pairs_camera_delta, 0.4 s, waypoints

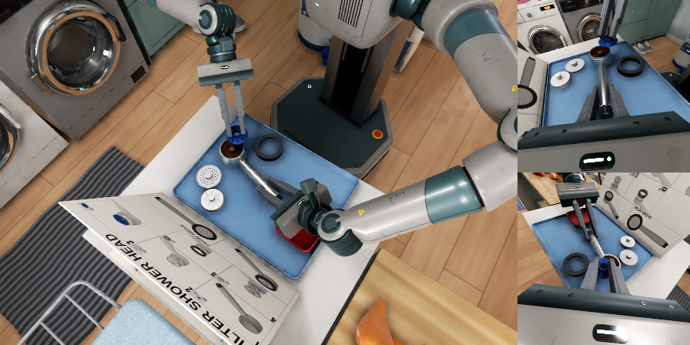R -57 -104 854, 16 96 24, -98 17 -4, 22. L 20 35 847, -51 -30 80, 75 -61 25, 26. Base. Camera 806, -4 -43 -90

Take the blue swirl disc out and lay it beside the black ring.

R: position x=+25 y=-27 z=+47 rotation rx=-0.5 ry=-5.4 rz=-11.1 grip=-22 | L: position x=+0 y=+0 z=+0 grip=-26 | base forward=+0 left=+0 turn_left=+0.0
